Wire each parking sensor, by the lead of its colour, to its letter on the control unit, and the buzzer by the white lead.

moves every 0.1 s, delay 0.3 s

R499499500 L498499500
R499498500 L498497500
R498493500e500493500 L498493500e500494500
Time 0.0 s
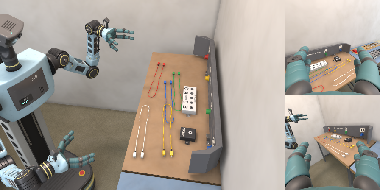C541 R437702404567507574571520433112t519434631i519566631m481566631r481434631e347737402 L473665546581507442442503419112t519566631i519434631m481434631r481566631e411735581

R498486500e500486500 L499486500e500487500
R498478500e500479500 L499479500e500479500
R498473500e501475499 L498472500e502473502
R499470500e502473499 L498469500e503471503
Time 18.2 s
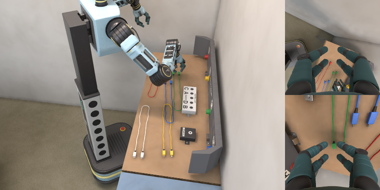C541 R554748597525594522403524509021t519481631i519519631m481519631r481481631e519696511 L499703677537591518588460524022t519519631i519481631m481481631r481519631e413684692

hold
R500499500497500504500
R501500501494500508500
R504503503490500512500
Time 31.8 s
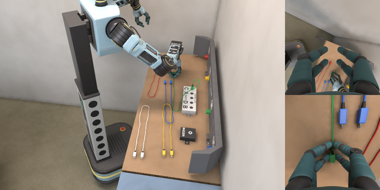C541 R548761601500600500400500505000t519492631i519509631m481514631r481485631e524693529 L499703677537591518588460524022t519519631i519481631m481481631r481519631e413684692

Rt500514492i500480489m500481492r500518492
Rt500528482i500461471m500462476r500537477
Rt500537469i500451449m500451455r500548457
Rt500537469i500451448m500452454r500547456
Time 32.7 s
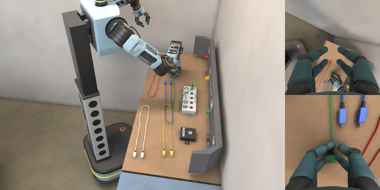C541 R548761601500600500400500505000t519497630i519506631m481512631r481489630e524693529 L499703677537591518588460524022t519519631i519481631m481481631r481519631e413684692

R510465485506521485500
R513460472510530480500
R514461459513535478500
R512467447515536481500
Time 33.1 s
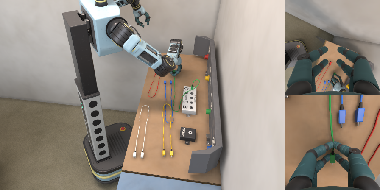C541 R550754599508600503402508516000t519497630i519506631m481512631r481489630e524692524 L499703677537591518588460524022t519519631i519481631m481481631r481519631e413684692

R510472440515536486500
R507478435514533492500
R505483433513531497500
R504486432512529501500
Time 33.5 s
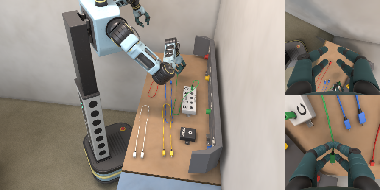C541 R556742583534594510422522558000t519497630i519506631m481512631r481489630e521690502 L499703677537591518588460524022t519519631i519481631m481481631r481519631e413684692

R503489432510528505500
R502491432508528510500
R502493432507528513500
R503495432505529517500
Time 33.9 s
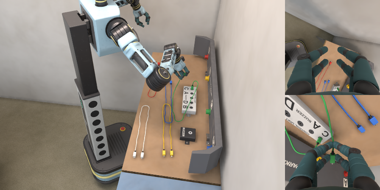C541 R558736559538592511448511585000t519497630i519506631m481512631r481489630e513677481 L499703676537591518588460524022t519519631i519481631m481481631r481519631e413684692

R503497431503530520500
R505499432500531522500
R506501432498531523500
R507506434498525519500
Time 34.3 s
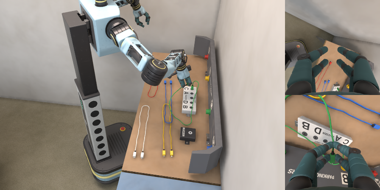C541 R559735535523597507480498598000t519497630i519506631m481512631r481489630e509656470 L499703676537591518588460524022t519519631i519481631m481481631r481519631e413684692

R507511438498515512500
R507516446499507506500
R508519457
R508518471
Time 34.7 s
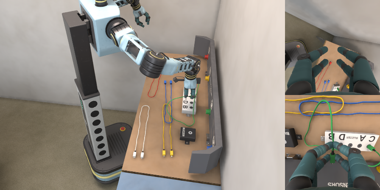C541 R562737512501600501512499599000t519497630i519506631m481512631r481489630e507648468 L499703676537591518588460524022t519519631i519481631m481481631r481519631e414684692

R506515483
R504509493
R501504498
hold
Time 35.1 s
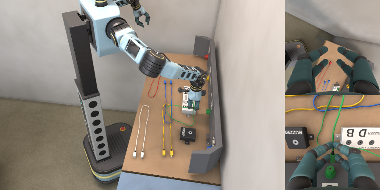C541 R565743500499600501514499599000t519497630i519506631m481512631r481489630e507649468 L499703676537591518588460524022t519519631i519481631m481481631r481519631e414684692

R499500500499500499500
hold
hold
R500499500
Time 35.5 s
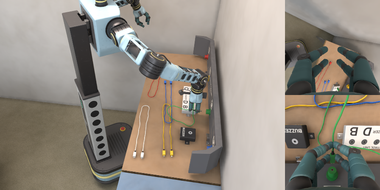C541 R566745499499600501514499599000t519497630i519506631m481512631r481489630e508650468 L499703676537591518588460524022t519519631i519481631m481481631r481519631e414684692

R506497499500499502500
R511496497500498504500
R512497497
R510498498500499502500t500534472
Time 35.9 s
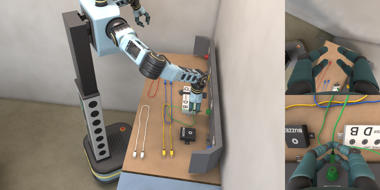C541 R566745499499600500513500599000t519497630i519506631m481512631r481489630e508651468 L499703676537591518588460524022t519519631i519481631m481481631r481519631e414684692

R508499499500500501500
R507499499
R507499499
R507499498
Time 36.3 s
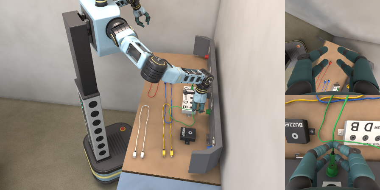C541 R571744498495600500512500599000t519497630i519506631m481512631r481489630e509657470 L499703676537591518588460524022t519519631i519481631m481481631r481519631e414684692

R508499498
R509499498
R510500498
R511500498
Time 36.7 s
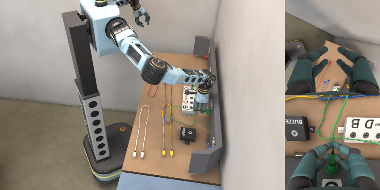C541 R572744498494600500512500599000t519497630i519506631m481512631r481489630e510659471 L499703676537591518588460524022t519519631i519481631m481481631r481519631e414684692

R510500498
hold
hold
hold
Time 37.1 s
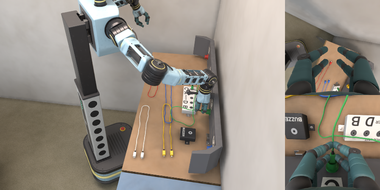C541 R574744498494600500512500599000t519497630i519506631m481512631r481489630e511662472 L498703676537591518588459524022t519519631i519481631m481481631r481519631e414684692

hold
R505499499
R502499499
R500499500
R498499500
R498499500
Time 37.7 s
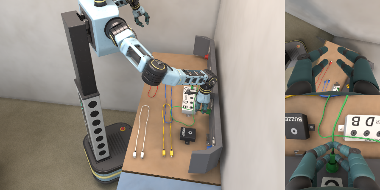C541 R574744498494600500512500599000t519497630i519506631m481512631r481489630e511662472 L498703676537591518588459524022t519519631i519481631m481481631r481519631e414684692

R498499500
hold
hold
Rt500530476i500455456m500455460r500544462
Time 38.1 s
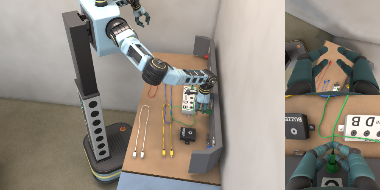C541 R574744498495600500512500599000t519497630i519506631m481512631r481489630e510661471 L499703676537591518588460524022t519519631i519481631m481481631r481519631e414684692

R499499500t500514489i500472479m500471481r500528482
R499498500t500492499i500501497m500496497r500503498
R500496500t500484501i500513500m500507500r500492501
R500490500t500484502i500516500m500508500r500491501
R501483503i500516501m500508500r500492501
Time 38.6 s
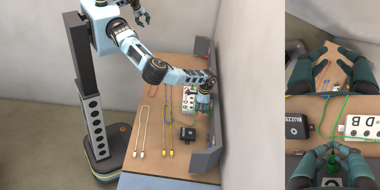C541 R574744498495600500512500599000t519496629i519506631m481512631r481489630e510660471 L499703676537591518588460524022t519519631i519481631m481481631r481519631e414684692

R504473514t500496500i500507500m500504500r500496500
R506467527501498499500i500501500m500501500r500499500
R500471543502490496500t500501500i500498500m500499500r500501500
R490481553503480491500
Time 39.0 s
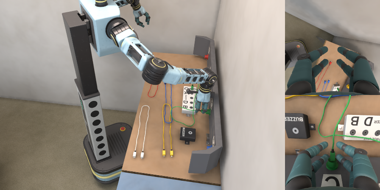C541 R574740498495600500512500599025t519480631i519521631m481520631r481480631e510659471 L499703676537591518588460524022t519519631i519481631m481481631r481519631e414684692

R480492560503470487500
R473500561503464485500
R469505563502462485500
R468509562501463487500
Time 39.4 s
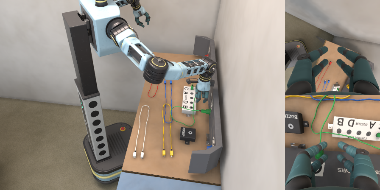C541 R574731513502600502497498600023t519480631i519520631m481520631r481481631e510657471 L499703676537591518588460524022t519519631i519481631m481481631r481519631e414684692

R468511562500464488500
R467514561499465489500
R466515560498465490500
R465517558496464491500
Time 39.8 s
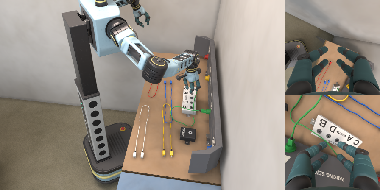C541 R564733535517598508453501588023t519480631i519520631m481519631r481481631e510661472 L499703676537591518588460524022t519519631i519481631m481481631r481519631e414684692

R465519555495463491500
R464521552495462492500
R467522543495463494500
R471521533495466495500
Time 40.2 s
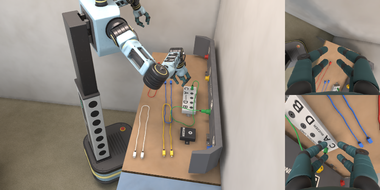C541 R552739556524596513421512560023t519480631i519519631m481519631r481481631e512676479 L499703676537591518588460524022t519519631i519481631m481481631r481519631e414684692

R479517521496473496500
R486512512497481497500
R492506505498489499500
hold
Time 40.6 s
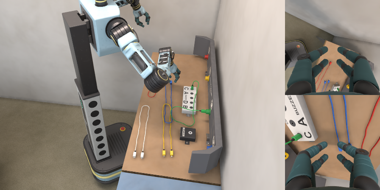C541 R541747571525595518404522520023t519480631i519519631m481519631r481481631e513685487 L499703677537591518588460524022t519519631i519481631m481481631r481519631e414684692

R498500499500499500500
R499500499
hold
hold
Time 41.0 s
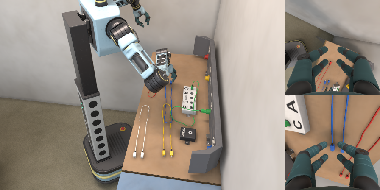C541 R538749573524595519403524506023t519480631i519519631m481519631r481481631e513686488 L499703677537591518588460524022t519519631i519481631m481481631r481519631e414684692

R500500500498500504500
R502501501495500507500
R505505503491500512500
R508509505489500515500
R509515506489500515500
R509519506490500513500
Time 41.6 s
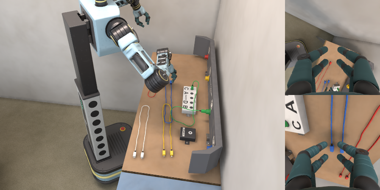C541 R538750573519597515402519506023t519480631i519519631m481519631r481481631e515688491 L499703676537591518588460524022t519519631i519481631m481481631r481519631e414684692

R506520505493500509500
R503519503
R501515501
R500511499
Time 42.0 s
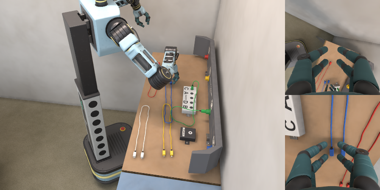C541 R541756575502600502400502504023t519480631i519519631m481519631r481481631e519692502 L499703677537591518588460524022t519519631i519481631m481481631r481519631e414684692

R500506499
hold
hold
hold
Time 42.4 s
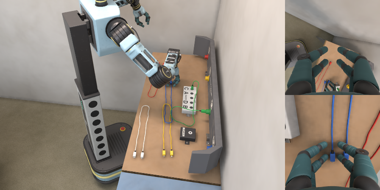C541 R542761576499600500400499504023t519480631i519519631m481519631r481481631e518693504 L499703677537591518588460524022t519519631i519481631m481481631r481519631e413684692

R499500499t500505500i500496500m500496500r500505500
hold
Rt500505500m500496500r500505500
Rt500505500i500496500m500496500r500505500
R499500500t500505500i500496500m500496500r500505500
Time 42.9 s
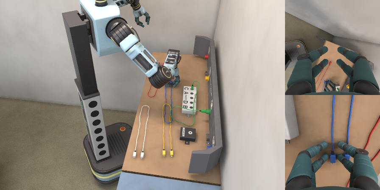C541 R542761576500600500400500504017t519484631i519517631m481517631r481483631e518693504 L499703677537591518588460524022t519519631i519481631m481481631r481519631e413684692

Rt500505500i500496500m500496500r500505500
R499501501t500505500i500496500m500501500r500501500
Rt500505500i500496501m500501500
R499501500t500505500i500496500r500500499
